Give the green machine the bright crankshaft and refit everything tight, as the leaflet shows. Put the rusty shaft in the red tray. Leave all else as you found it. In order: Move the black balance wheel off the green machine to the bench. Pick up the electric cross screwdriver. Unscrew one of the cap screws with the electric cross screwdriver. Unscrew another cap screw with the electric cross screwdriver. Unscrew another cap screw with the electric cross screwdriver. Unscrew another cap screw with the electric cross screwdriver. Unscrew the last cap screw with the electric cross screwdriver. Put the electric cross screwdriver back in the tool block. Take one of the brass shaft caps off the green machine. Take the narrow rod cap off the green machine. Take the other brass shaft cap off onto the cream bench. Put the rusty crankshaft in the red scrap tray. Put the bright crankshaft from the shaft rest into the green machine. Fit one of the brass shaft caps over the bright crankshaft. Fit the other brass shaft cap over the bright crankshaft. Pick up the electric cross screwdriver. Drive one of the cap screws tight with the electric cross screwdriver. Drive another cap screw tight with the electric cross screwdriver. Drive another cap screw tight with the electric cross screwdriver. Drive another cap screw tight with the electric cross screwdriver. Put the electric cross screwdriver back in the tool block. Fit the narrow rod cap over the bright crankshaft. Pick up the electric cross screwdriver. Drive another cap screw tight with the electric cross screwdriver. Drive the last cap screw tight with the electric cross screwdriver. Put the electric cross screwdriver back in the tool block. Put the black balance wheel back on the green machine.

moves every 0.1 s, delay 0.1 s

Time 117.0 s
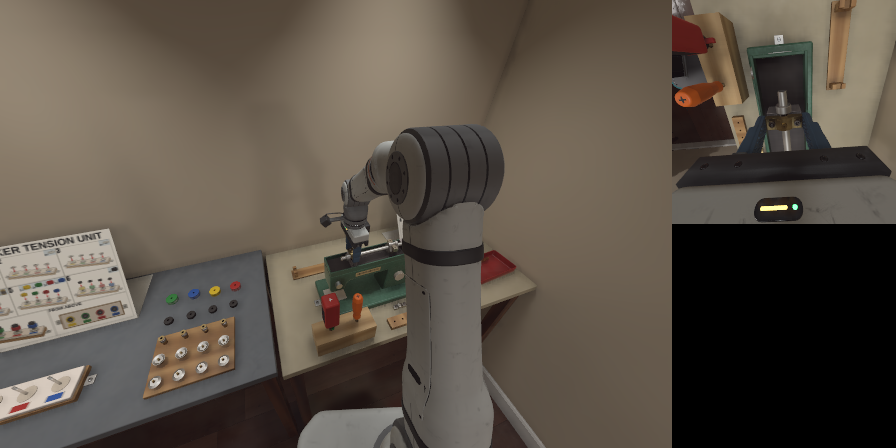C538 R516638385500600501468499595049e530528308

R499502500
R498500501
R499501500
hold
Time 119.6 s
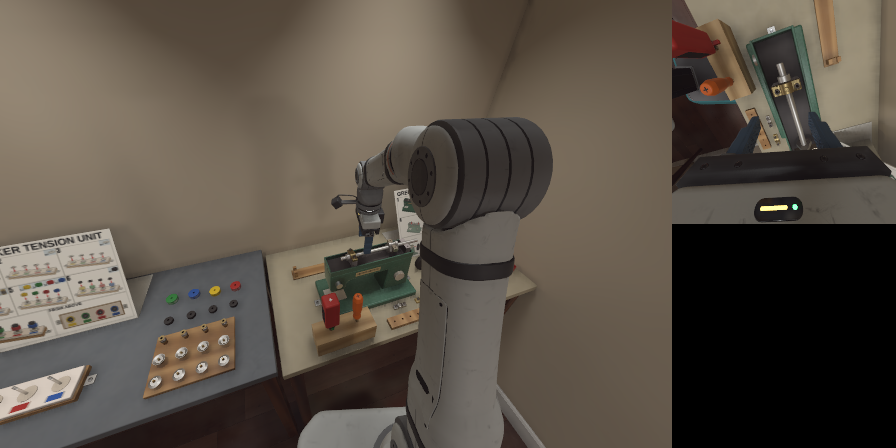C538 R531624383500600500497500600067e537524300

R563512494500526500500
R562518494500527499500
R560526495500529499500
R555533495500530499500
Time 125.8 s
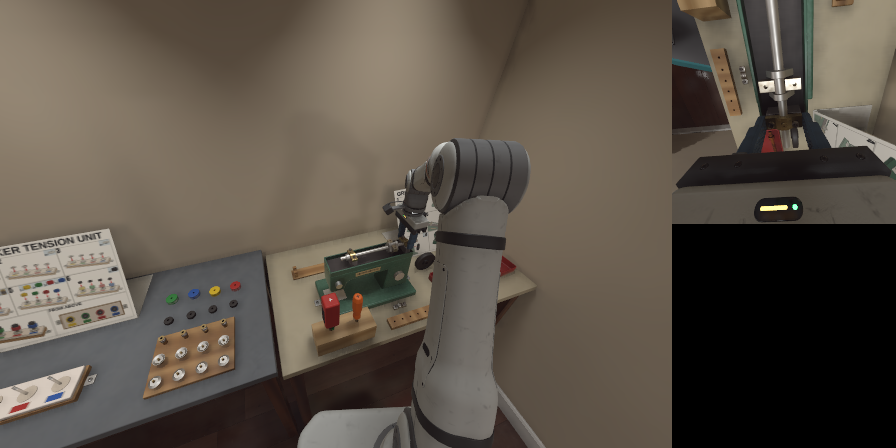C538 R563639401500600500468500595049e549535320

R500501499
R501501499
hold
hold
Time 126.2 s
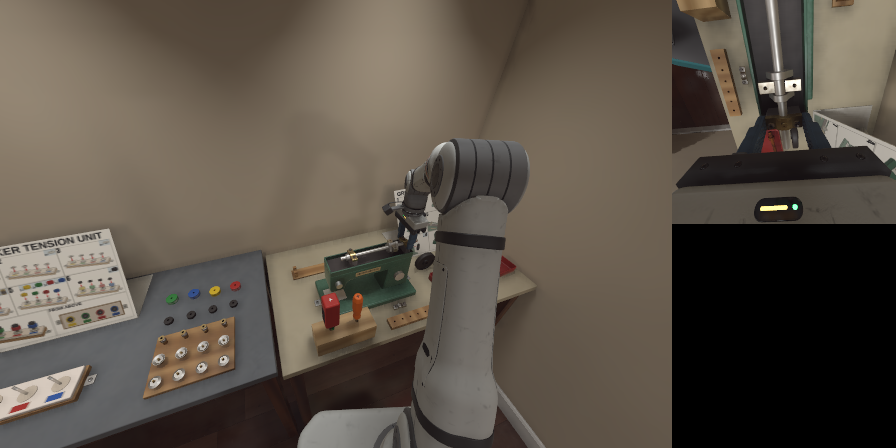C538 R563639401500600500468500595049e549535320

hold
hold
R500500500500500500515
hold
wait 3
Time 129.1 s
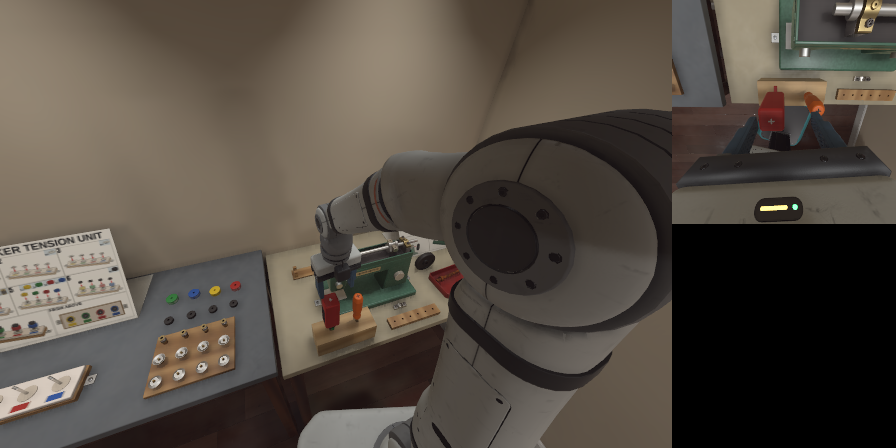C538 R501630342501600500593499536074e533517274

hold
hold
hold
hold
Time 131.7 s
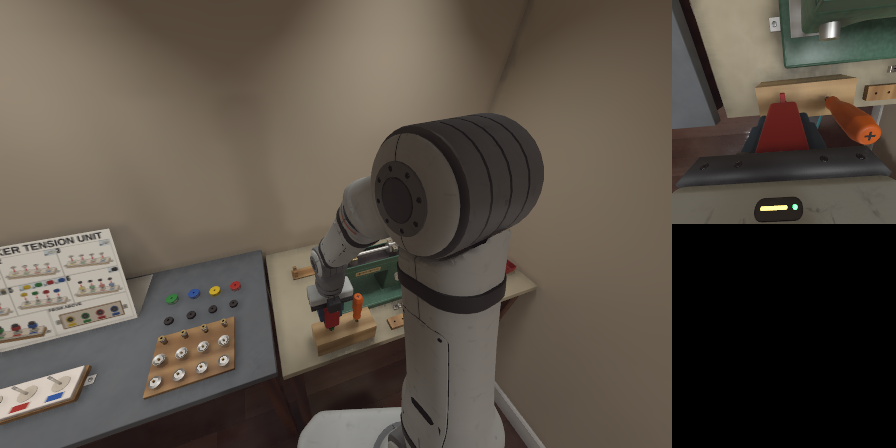C538 R499655341500600500595500532042e524522290

hold
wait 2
R500489500
R500479500
R500471499
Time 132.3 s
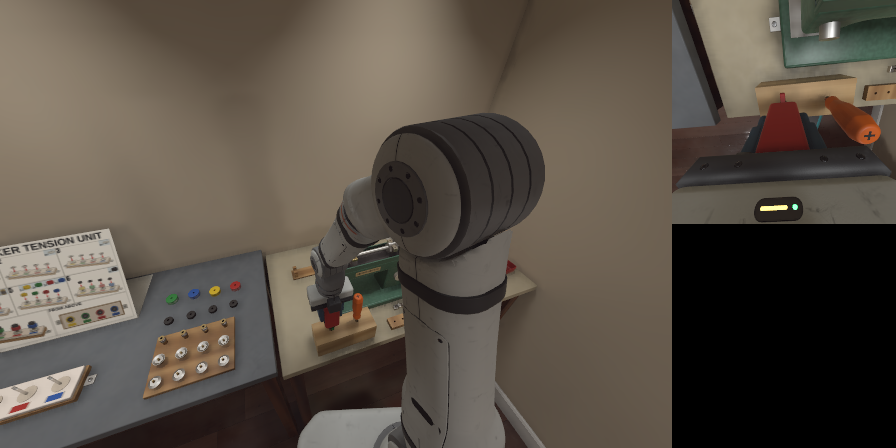C538 R499652341500600500595500532042e526521287

R500470499
R500468500
R500465501
R501456503
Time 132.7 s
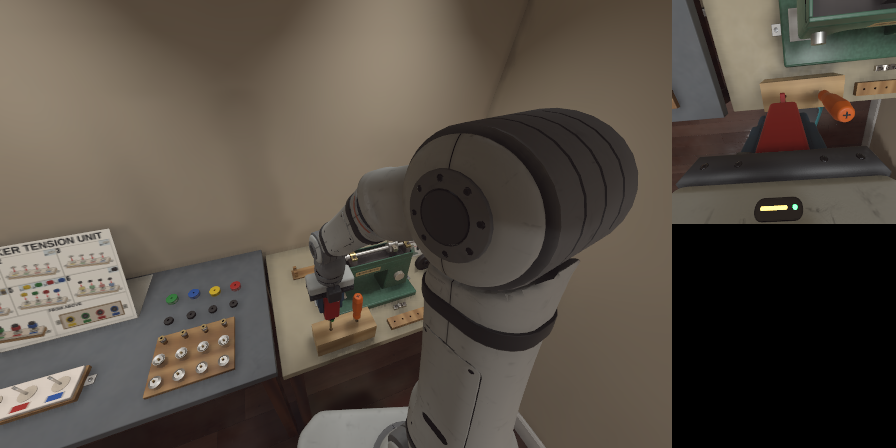C538 R499640341500600501595500532042e531518278

R503446507
R508440516
R513440527
R517447539
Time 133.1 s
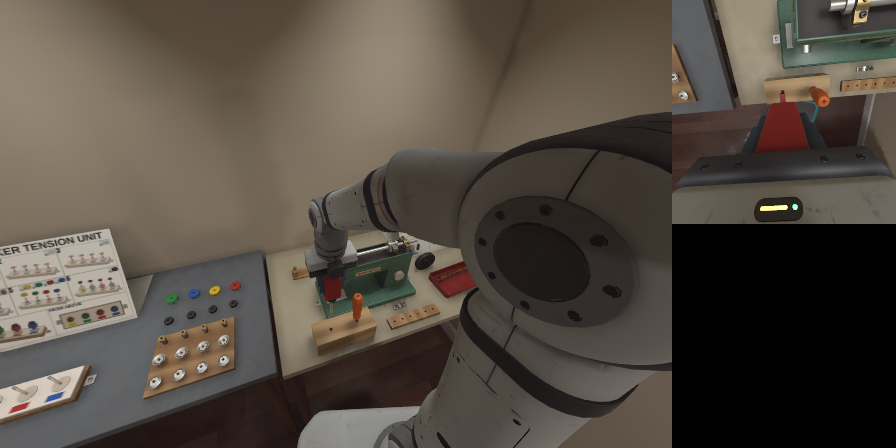C538 R501618345500600501595500532042e536517270

R521455547
R524462553
R525466555
R523471552
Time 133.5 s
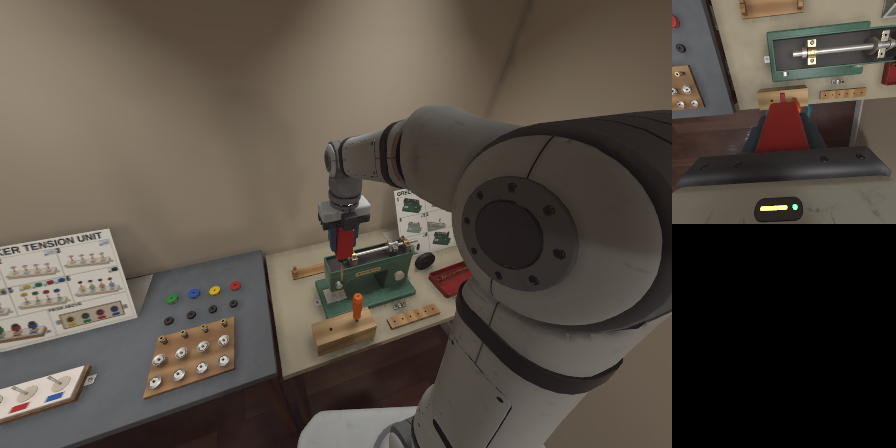C538 R510601365500600500595500532042e534518280

R519478544
R513493530
R507506516
R503509506
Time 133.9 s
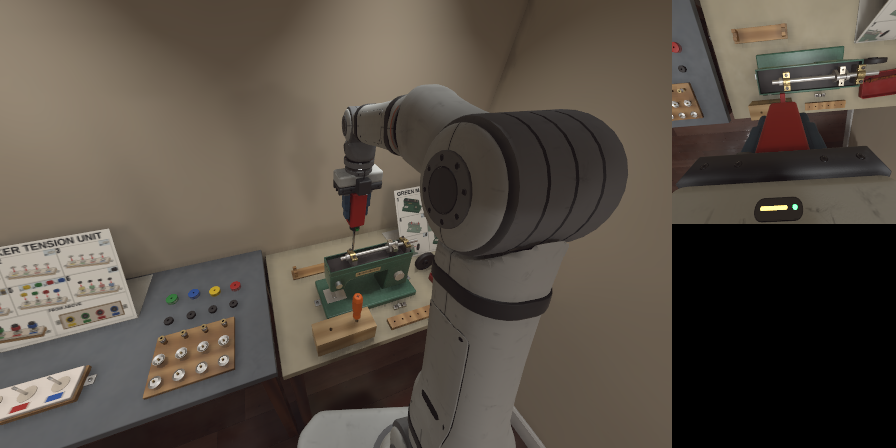C538 R517595380500600500595500532042e534521290

hold
hold
hold
R500506499
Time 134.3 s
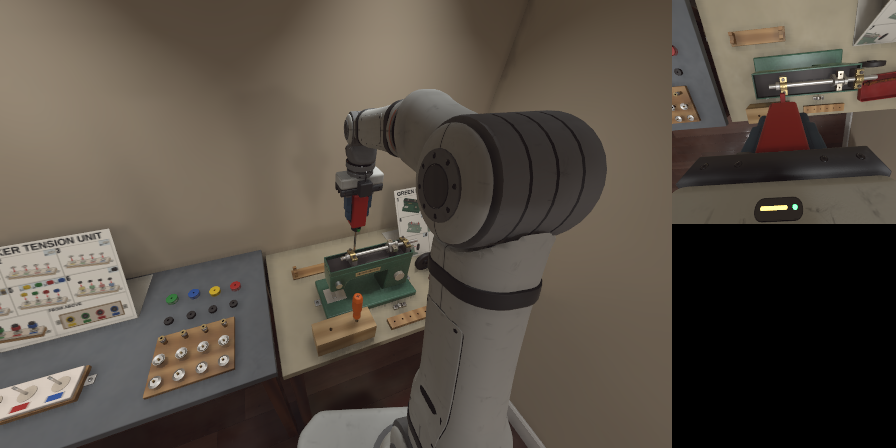C538 R517596381500600500595500532042e534521291

R501511499499499500500
R501510500
hold
hold
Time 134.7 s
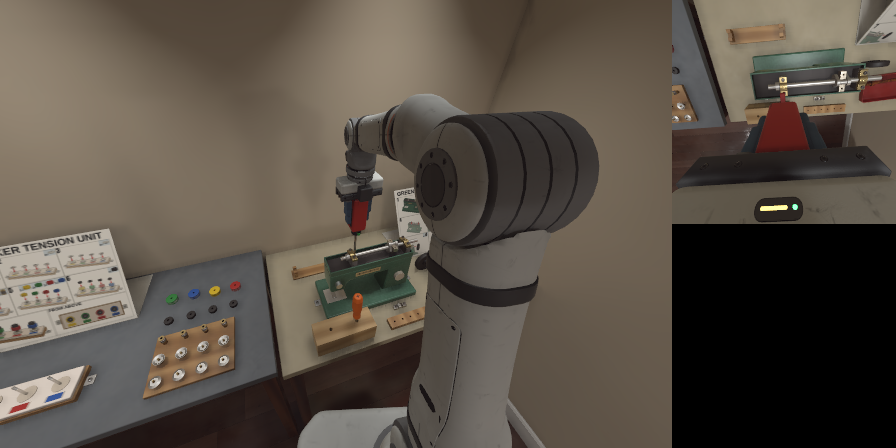C538 R517600381500600499595500532042e533521292

hold
hold
hold
R501502499
R501505499
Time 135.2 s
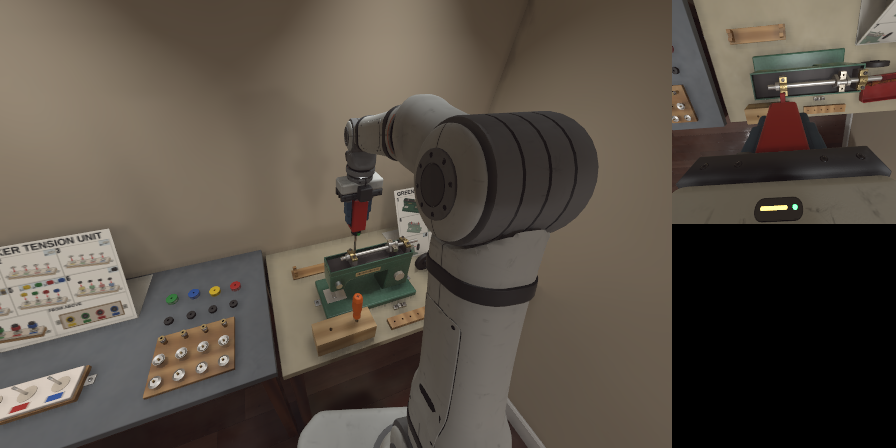C538 R518600381500600500595500532042e534521292

R501508500
R500509500
R501510500
hold
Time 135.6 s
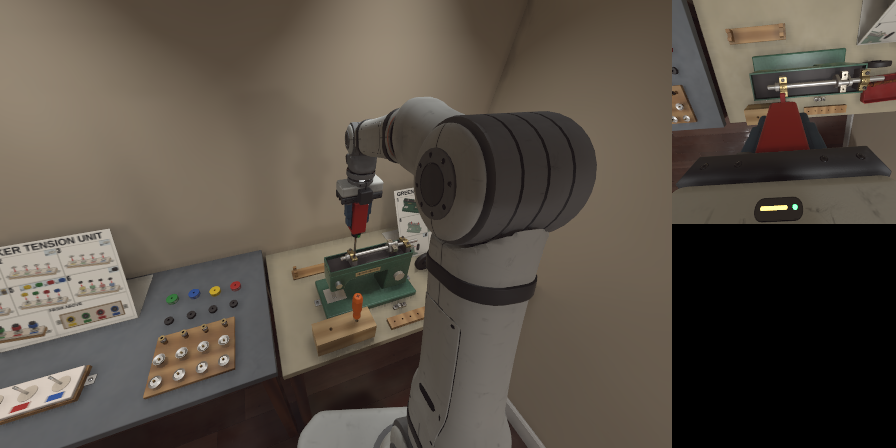C538 R518602381499600500595501533042e533521293

R500509501
hold
R500508500
hold
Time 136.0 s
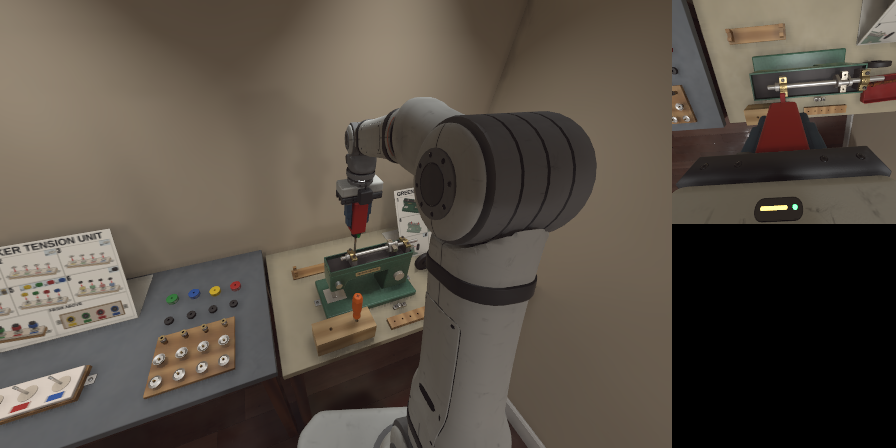C538 R518602381500600500595500533042e533521293

hold
R501507501
hold
hold
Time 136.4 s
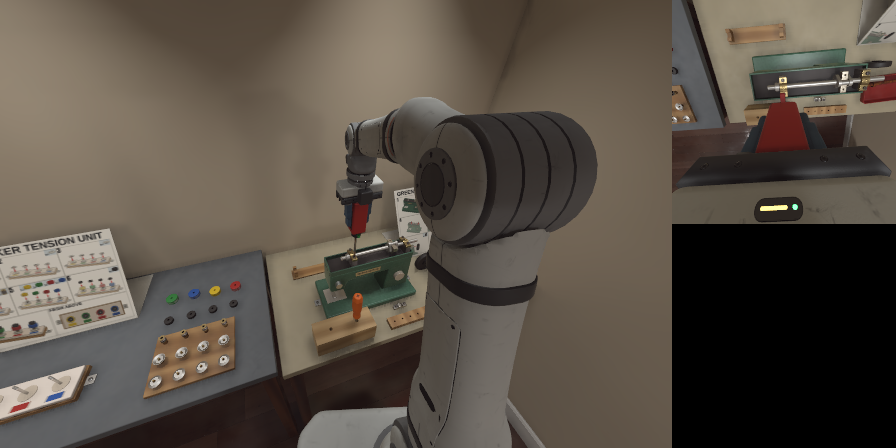C538 R518602381499600500595501533042e534521293

R500508500
hold
hold
hold
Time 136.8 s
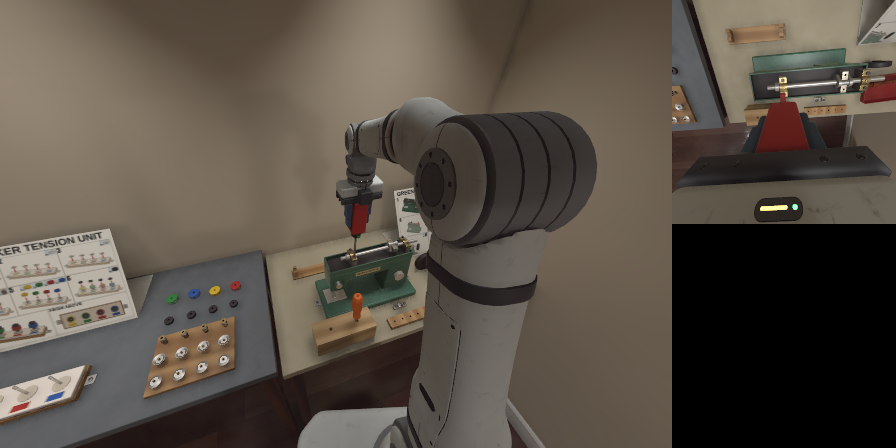C538 R518602381500600500595500533042e534521293

hold
hold
hold
R501508500
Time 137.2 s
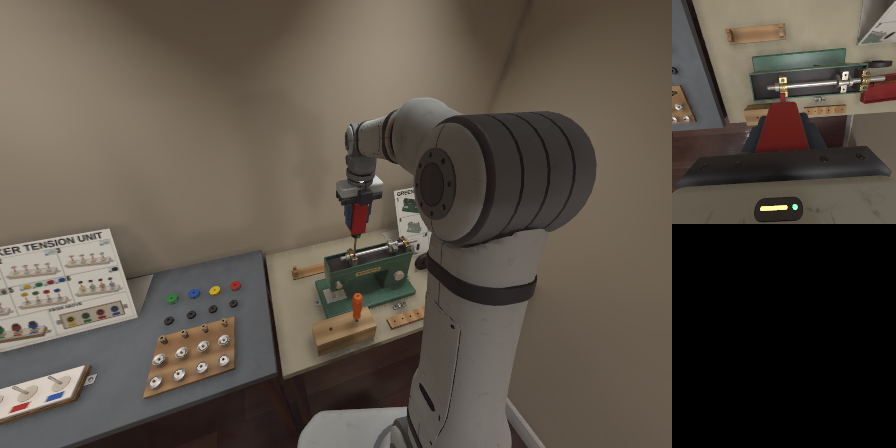C538 R518602381500600500595500533042e533521293

hold
hold
hold
hold
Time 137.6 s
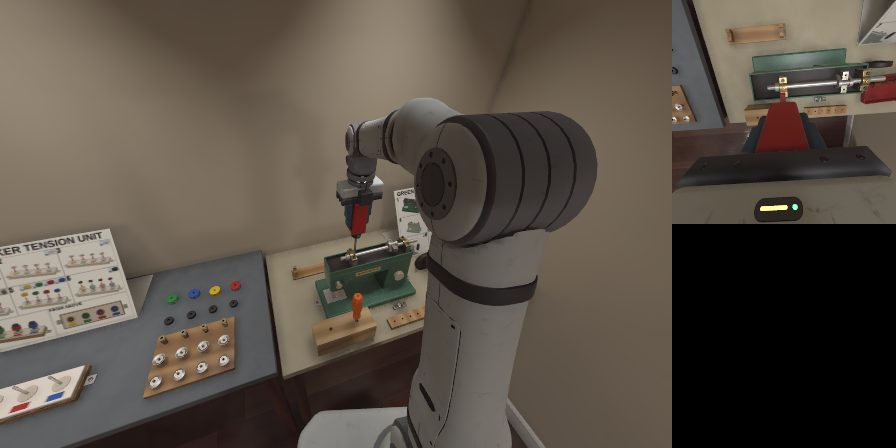C538 R518603381499600500594501533042e534521292

hold
R500506500500501499500
R500507501
hold
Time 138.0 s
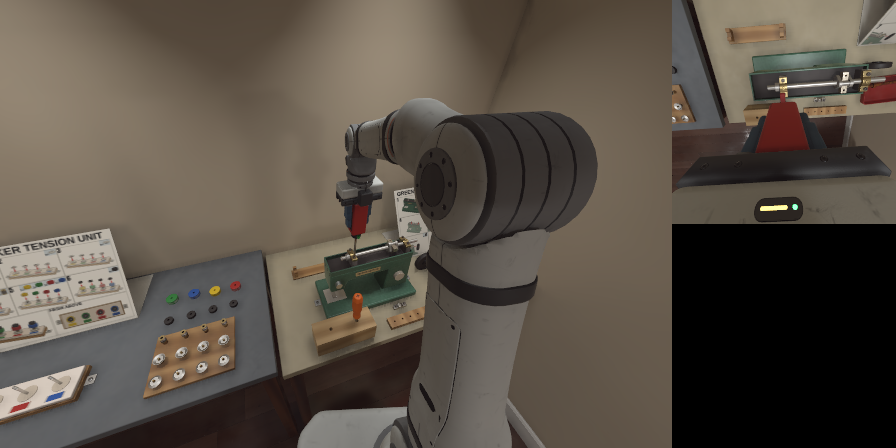C538 R518603381500600500594500533042e534521292

R501508501
hold
hold
hold
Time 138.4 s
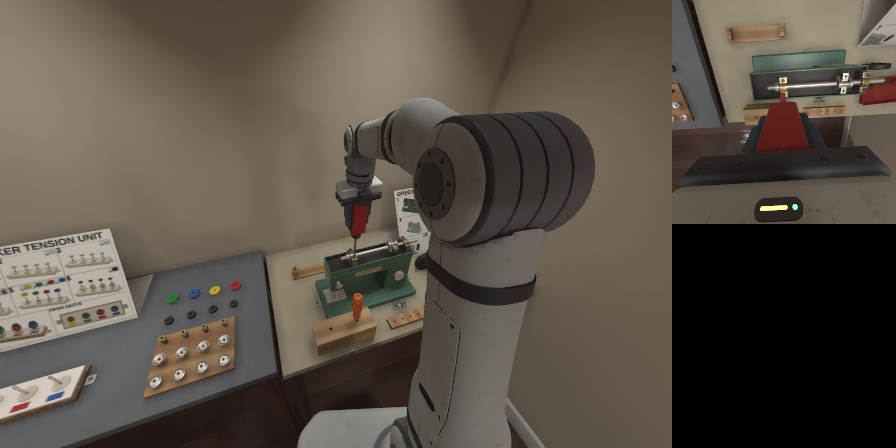C538 R518603381500600500594500534042e533521293

R501500501500497500500
R501494502500493500500
R498489509500496499500
R494487516501503499500
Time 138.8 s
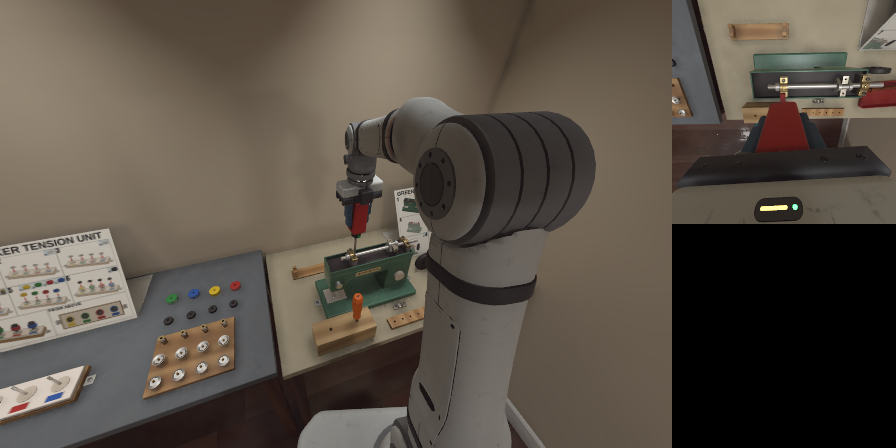C538 R518601382500600500592500539042e533522293

R492495519500506500500
R493503518500506500500
R496504510
hold
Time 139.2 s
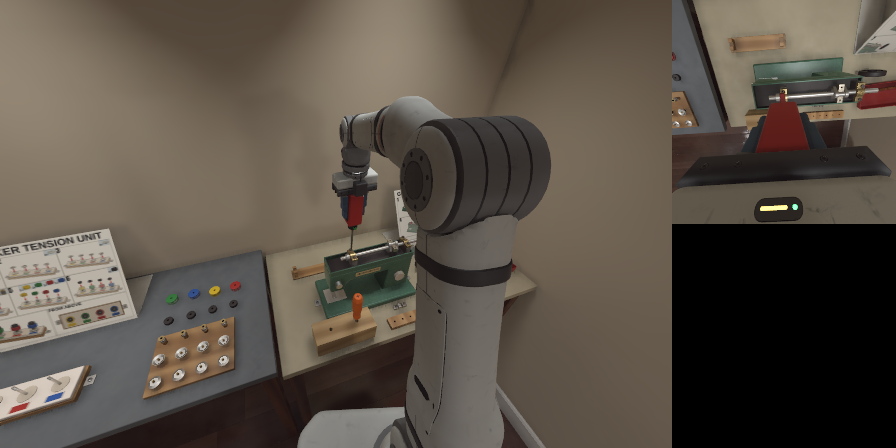C538 R515601389501600500595500532042e532524299

hold
hold
hold
R500499500
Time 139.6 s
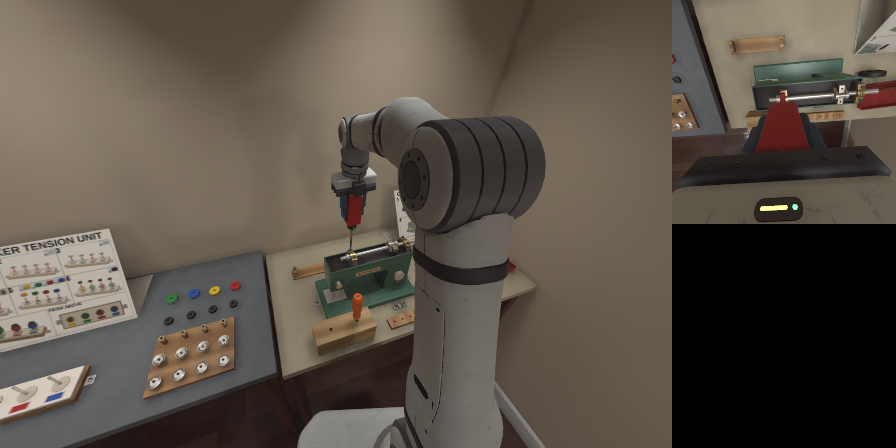C538 R515601389501600500595499533042e532524299

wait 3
R500501500
R500504500
R500508500
R500510500
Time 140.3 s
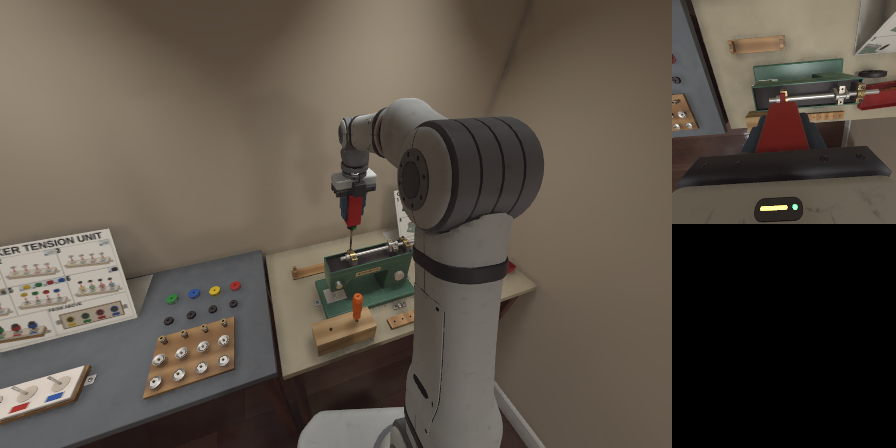C538 R515602389500600500595500533042e532524300

R500511500
hold
R500510501
R500509501
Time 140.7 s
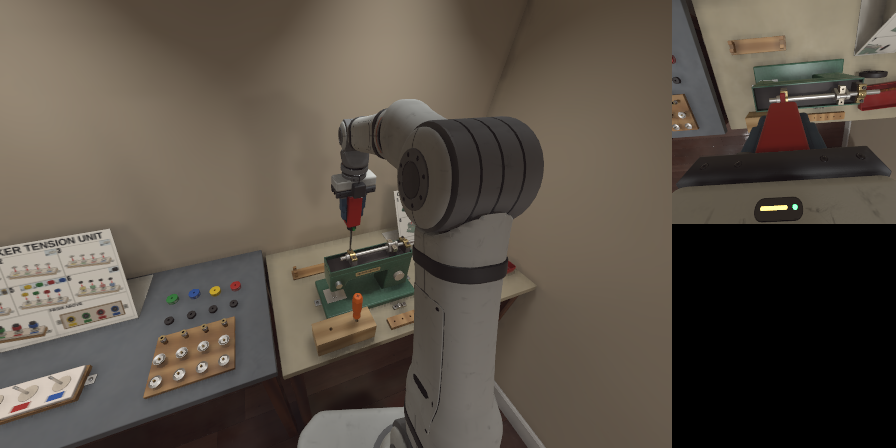C537 R515602389500600501595499533042e531524300

R500508501
hold
hold
hold
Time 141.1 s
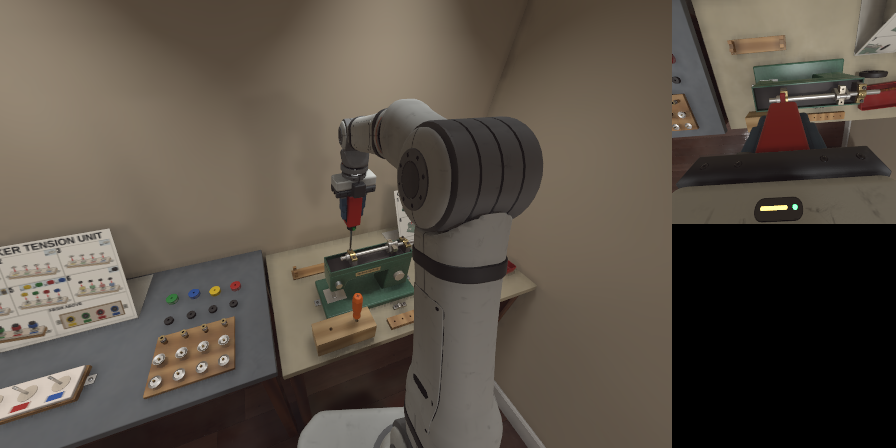C538 R515602389500600500595500533042e531524300

hold
R500507500
R500508500
hold
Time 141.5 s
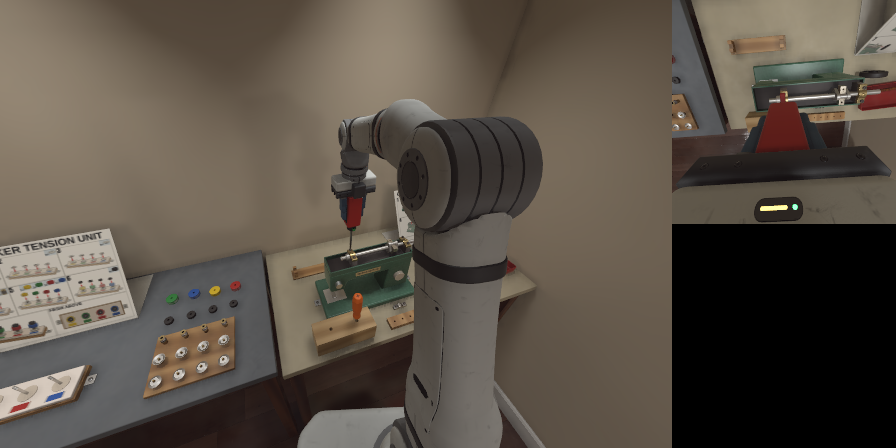C538 R515602389500600500595499533042e532524300

hold
hold
hold
hold
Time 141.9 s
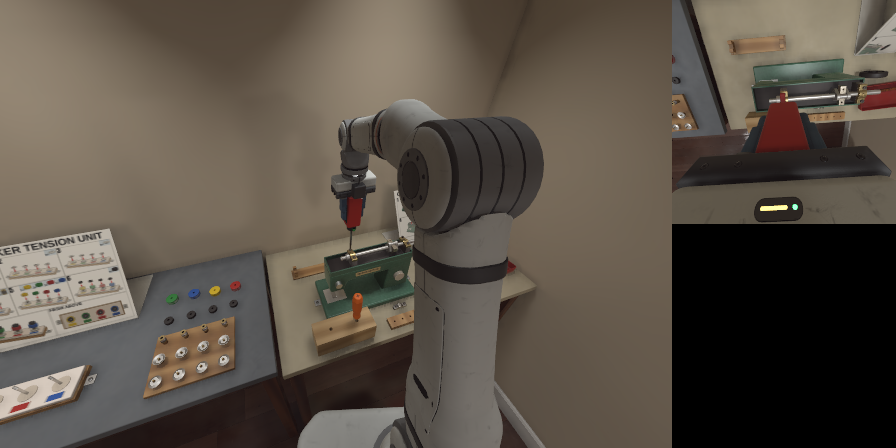C538 R515602389500600501595499533042e532524300

hold
R500508501
hold
hold
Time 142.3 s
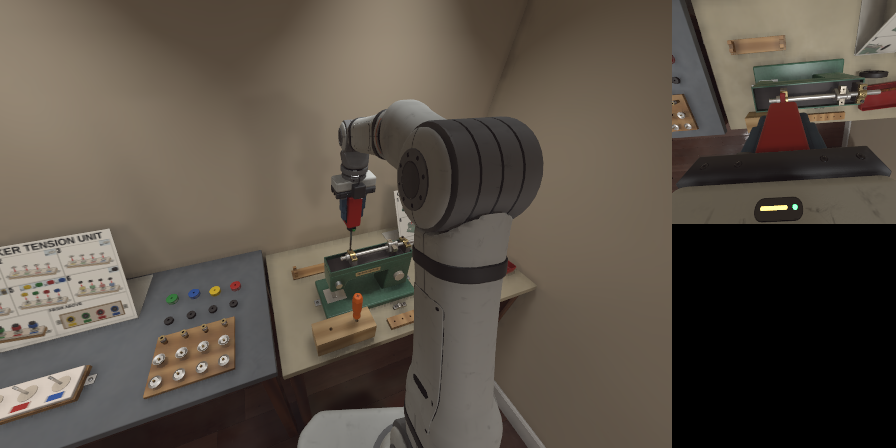C538 R515603389500600500595499533042e531524300

hold
hold
hold
hold
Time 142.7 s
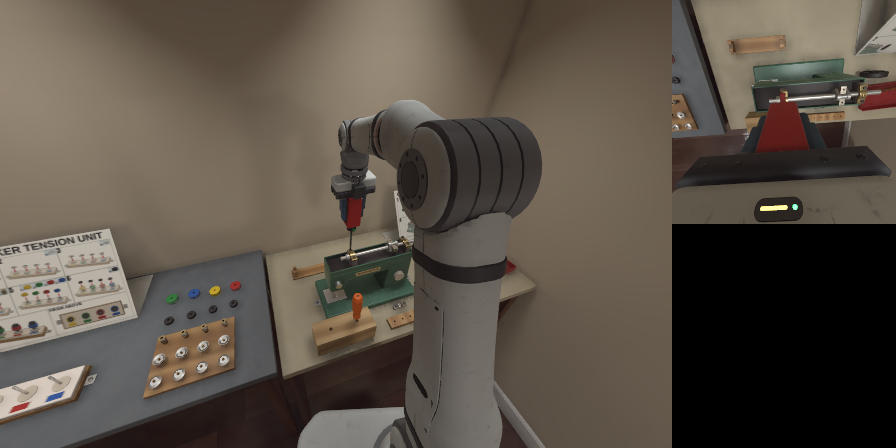C538 R515603389500600500595499533042e531524300

R500508500
hold
hold
hold
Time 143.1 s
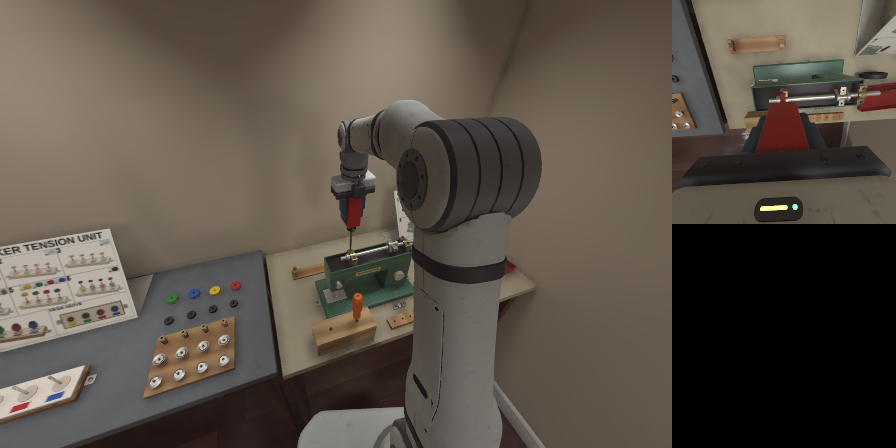C538 R515603389501600500594499534042e531524300

R501508500500503501500
hold
hold
hold
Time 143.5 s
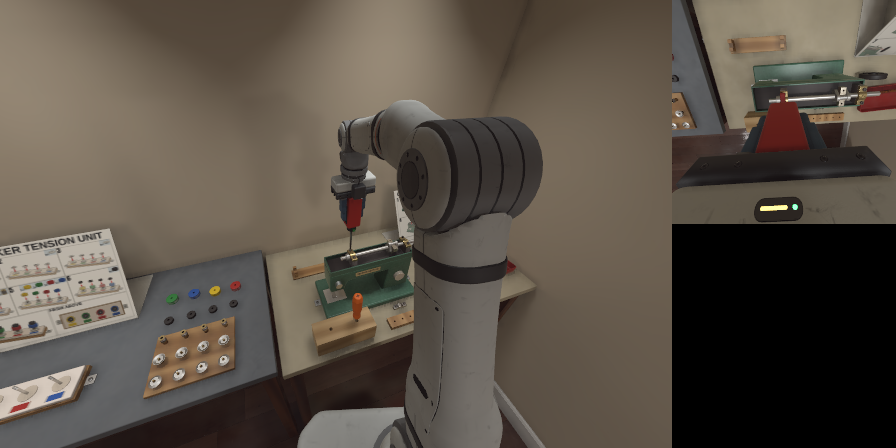C538 R515603389501600501594499534042e531524300

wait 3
R500500501499497500500
R501493501499492500500
R508488503
R518486505
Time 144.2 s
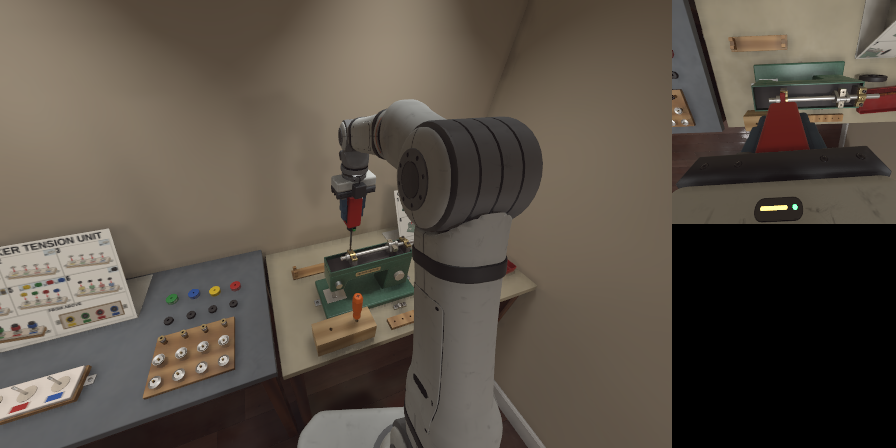C538 R515602389500600500592500540042e532524299

R535491511500502500500
R549497517500503500500
R559500520500504500500
R561499520500504500500
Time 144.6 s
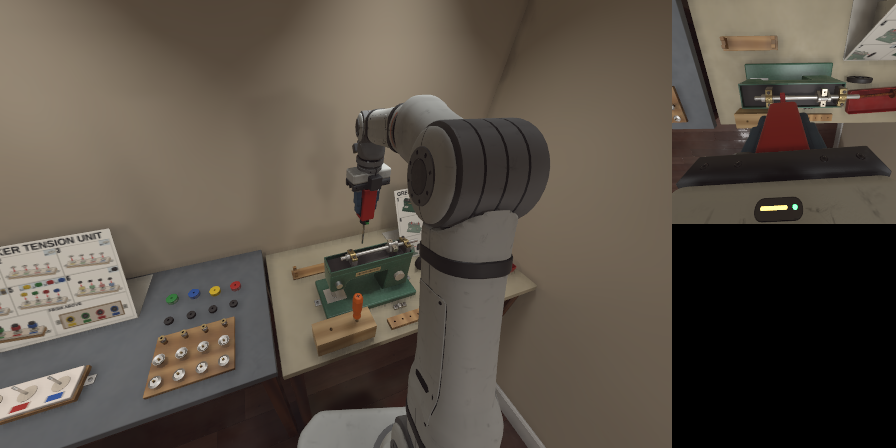C538 R530599394500600500593500538042e537525303

R562499520500503500500
R559499520501503499500
R549499516501503499500
R535499511
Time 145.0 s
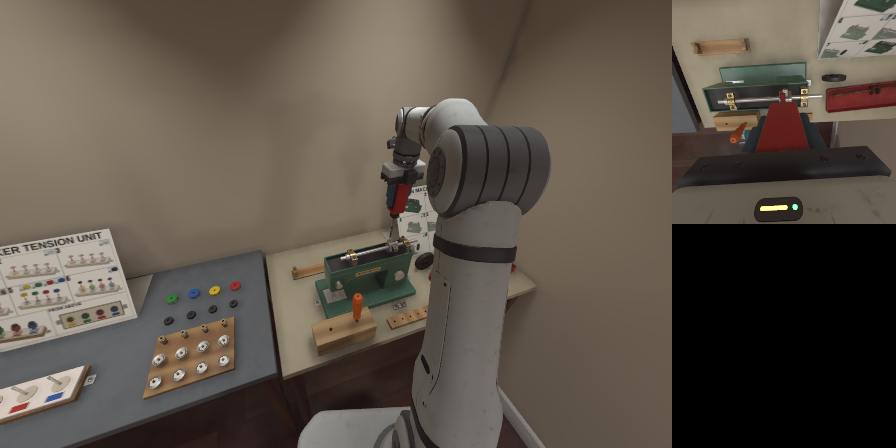C538 R555599402500600500594500533042e545530311

R518499506500501500500
R507499502
hold
hold
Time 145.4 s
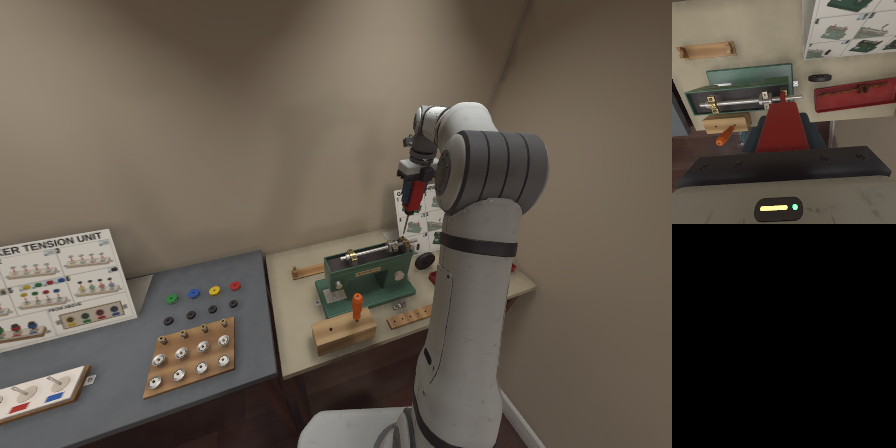C538 R562599405499600500595501532042e547531313

hold
R499501500
R498503500
hold
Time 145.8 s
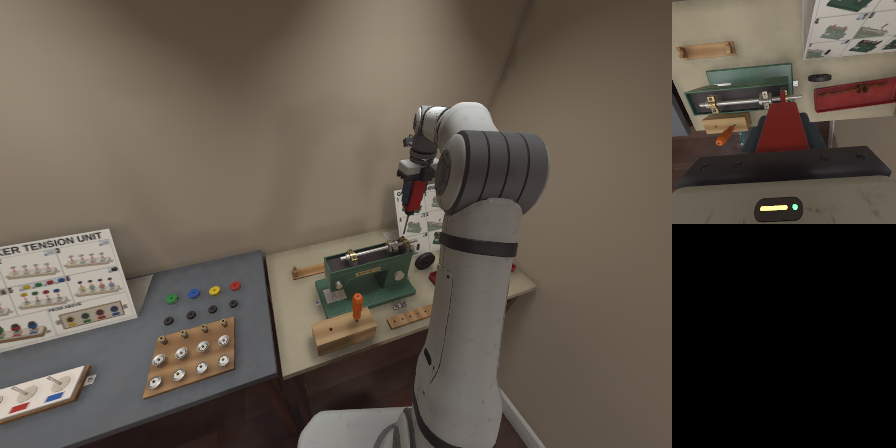C538 R561600405500600500595500532042e547531313

R499501499
hold
hold
R500499500
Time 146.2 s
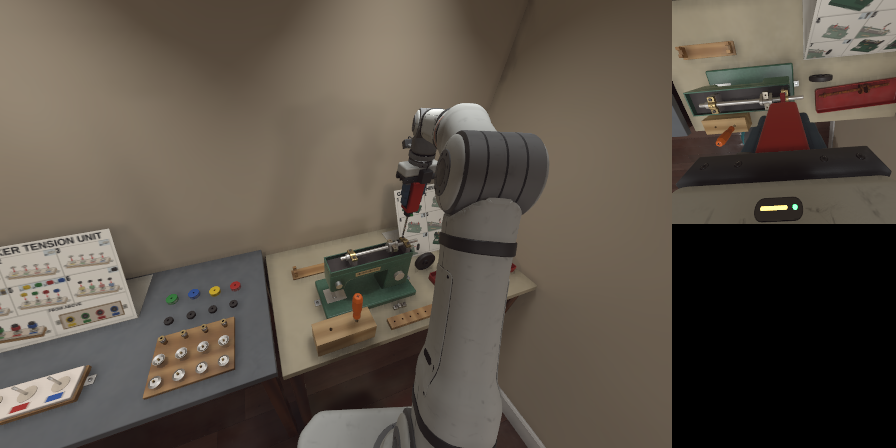C538 R561600405500600500595500532042e547531313

R501502500
R501505500
R501508500
R500509500
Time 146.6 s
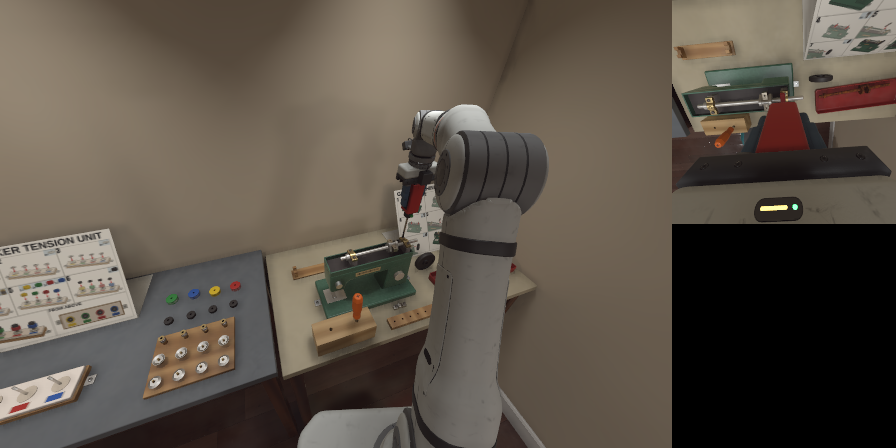C538 R561602405500600500595500532042e547531314

R500511501
R500511501
R500510501
R500509501
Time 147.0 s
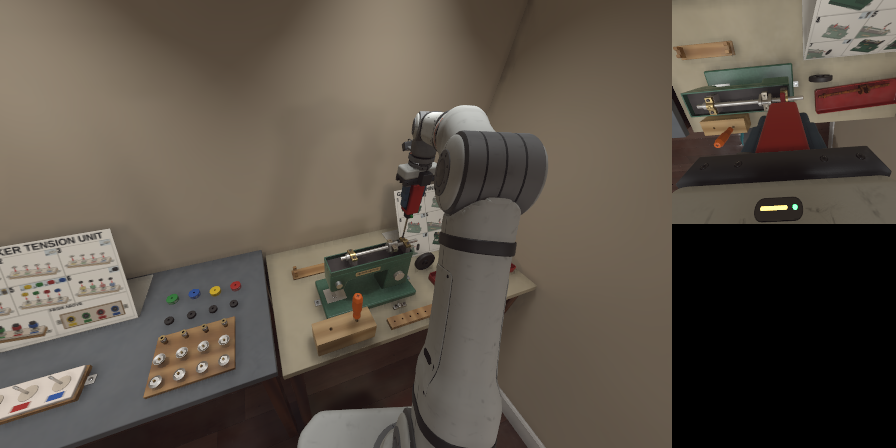C538 R561602405500600500595500532042e547531314

hold
hold
hold
hold
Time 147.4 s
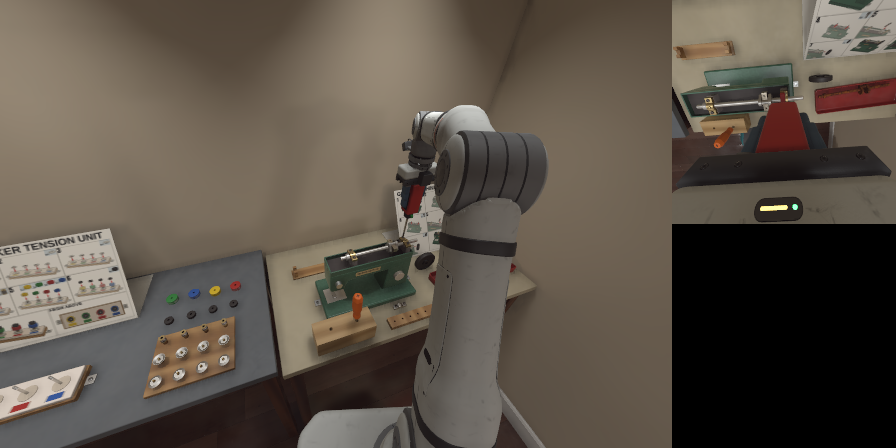C538 R562602405500600500595500532042e547531314

hold
R500508501500500500500
hold
R500509501
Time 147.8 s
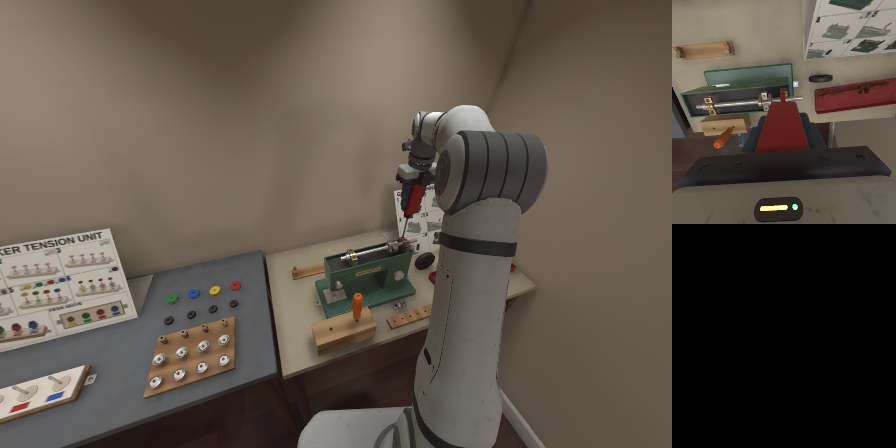C538 R561602405500600500595500532042e547531314

hold
hold
hold
hold
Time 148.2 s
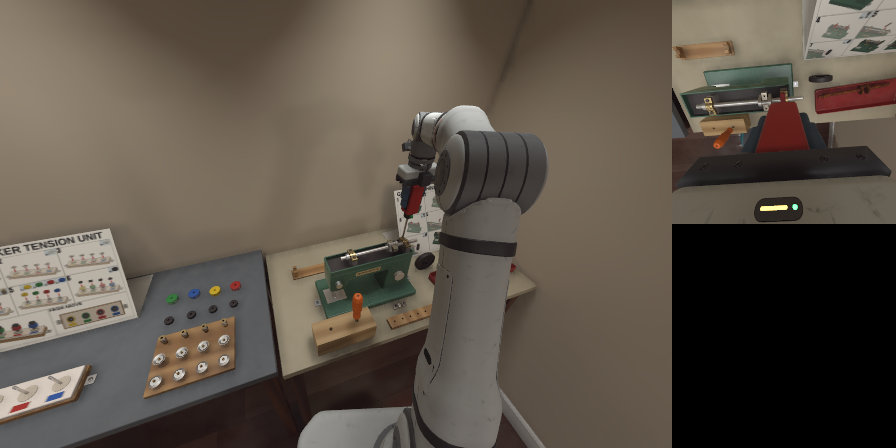C538 R561602405500600500595500532042e547531314

hold
R500509501
hold
hold
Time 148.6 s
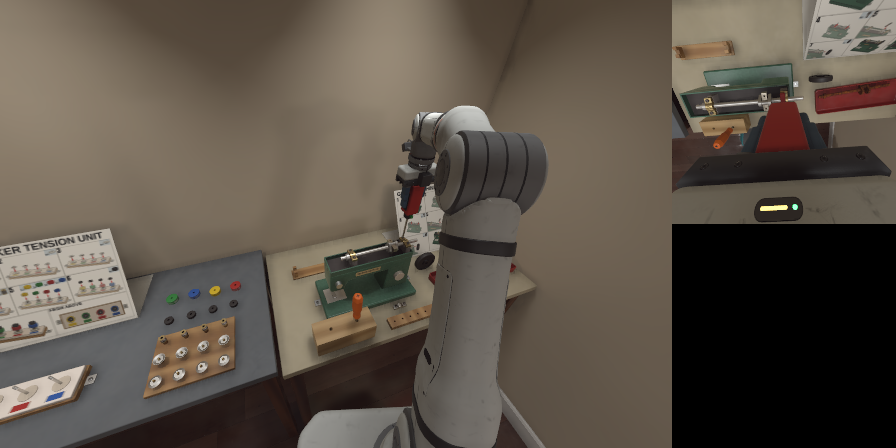C538 R561603405500600500595500532042e547531314

hold
hold
R500507501
hold
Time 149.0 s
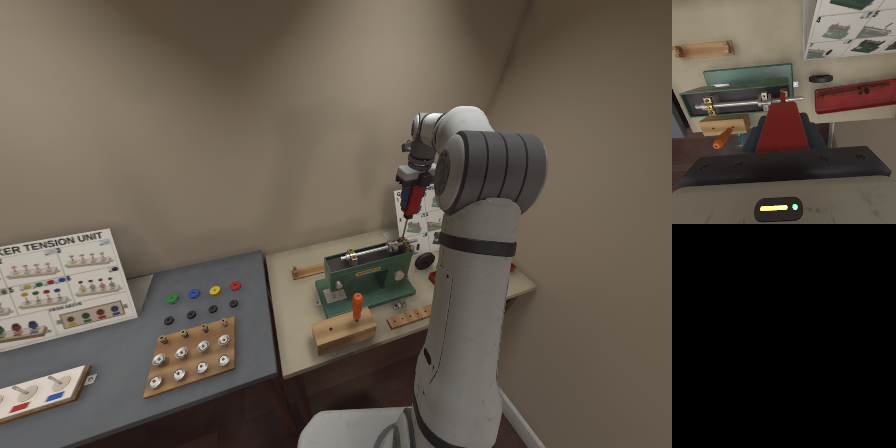C538 R561603405500600500595500533042e547531314

hold
hold
R500508501
hold
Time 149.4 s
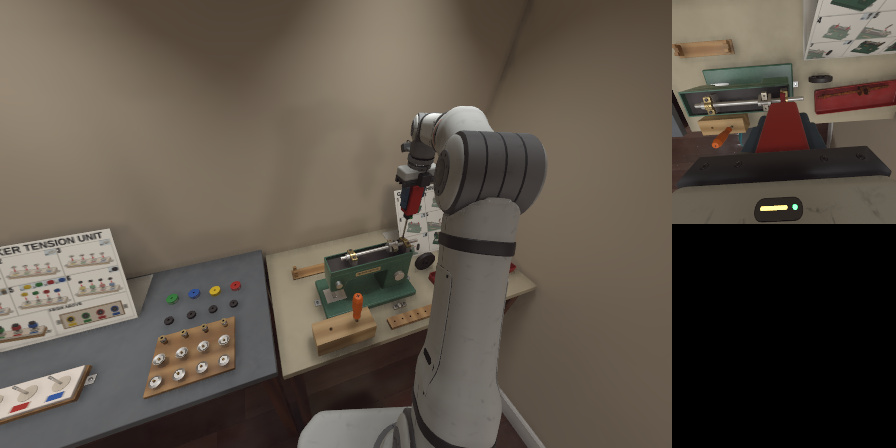C538 R561603405501600500594499534042e547531314

hold
R501501501500497501500
R501494499500493500500
R503490491500496500500
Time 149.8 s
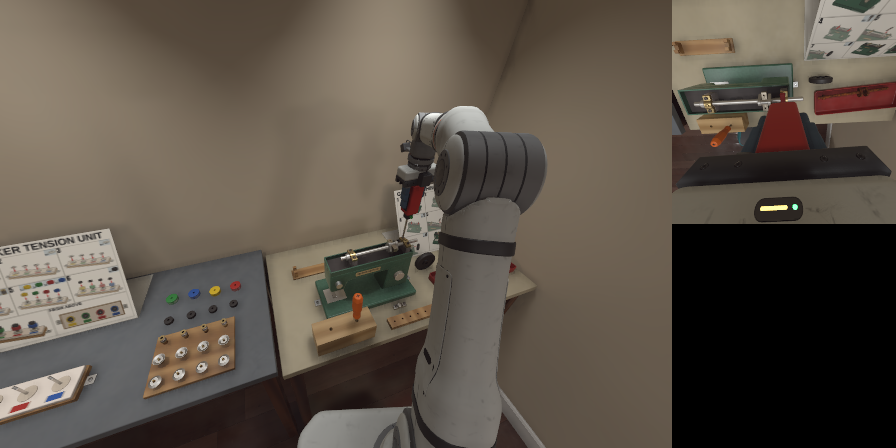C538 R561603405500600499592500538042e547531313

R505487482501502500500
R507494478501506500500
R506502482500506500500
R504505490499504500500
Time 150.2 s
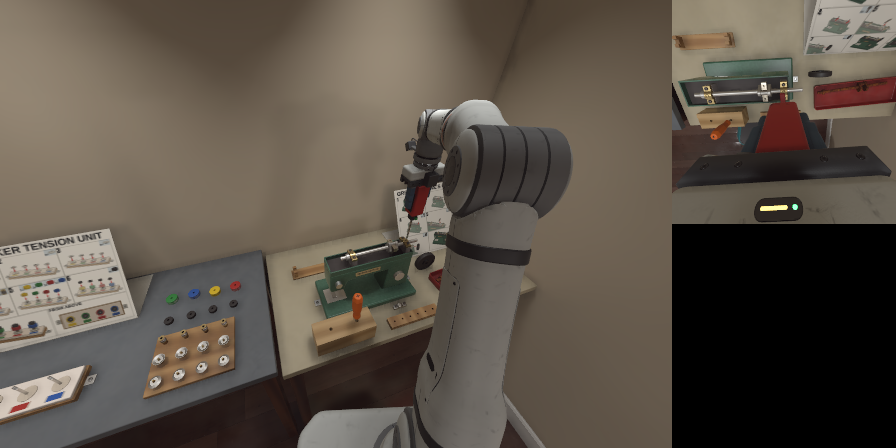C538 R564601398500600501594500533042e547527307

hold
hold
hold
hold
R499502499
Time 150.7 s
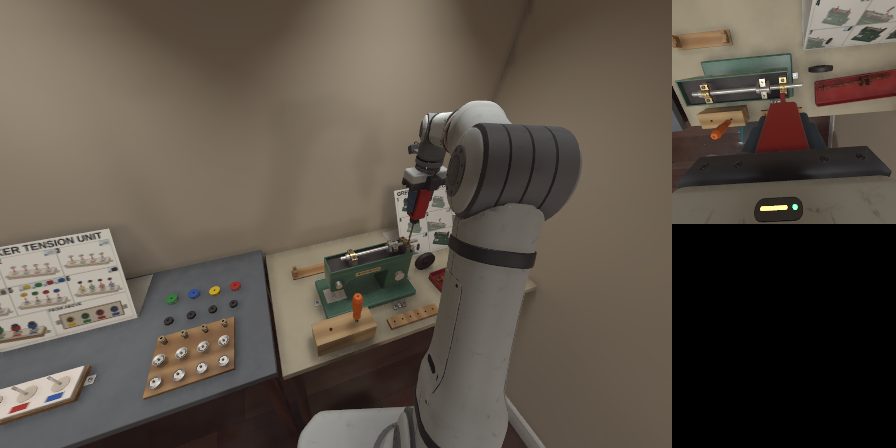C538 R564601397500600500595500532042e547527306

R499506499
R499509500
R500511500
hold
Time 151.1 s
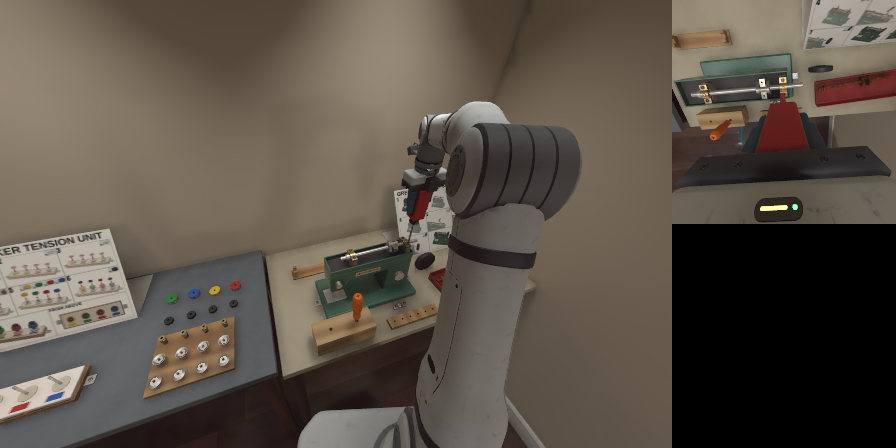C538 R564602397501600500595499532042e547527307

hold
R500510501
R500509501
hold
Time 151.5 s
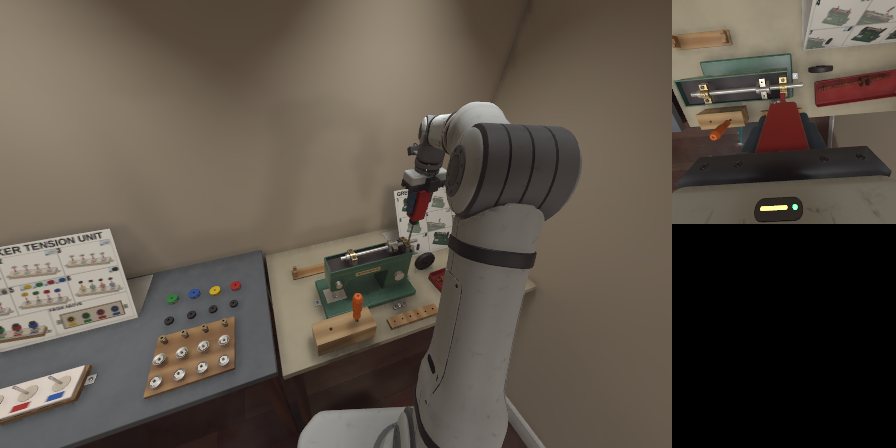C538 R564602397500600501595499532042e547527307

hold
hold
hold
hold
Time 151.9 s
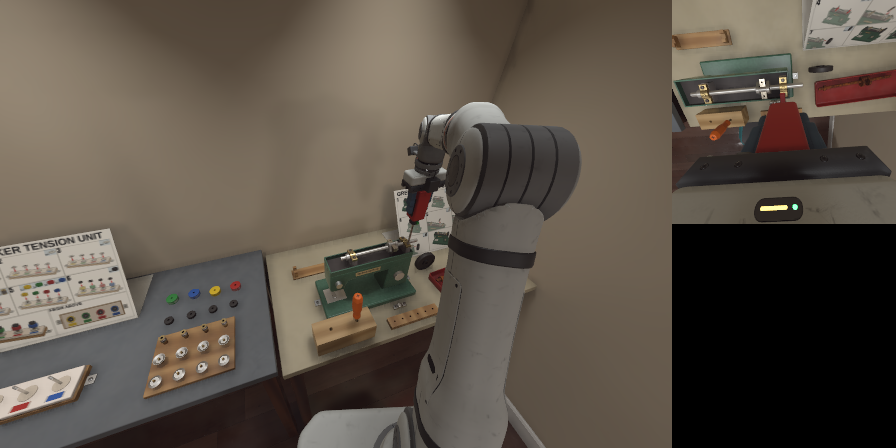C538 R564602397500600500595500532042e547527307

hold
hold
hold
R500508500
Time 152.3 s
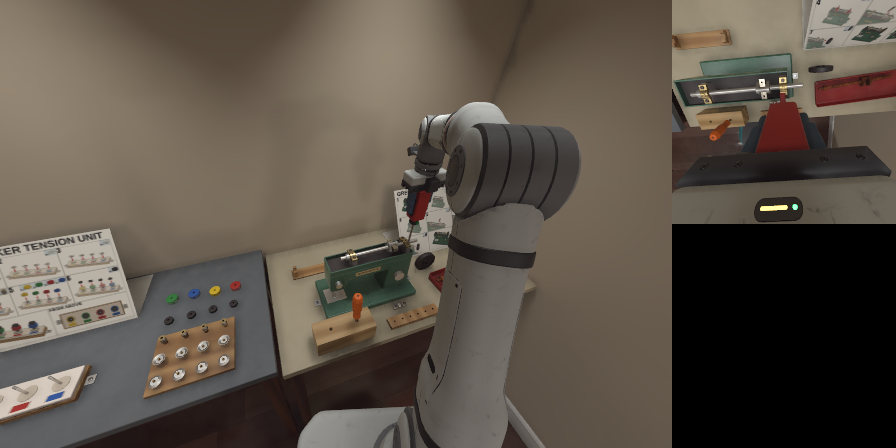C538 R564603397500600500595500532042e547527307

R500509500
hold
hold
R500508501
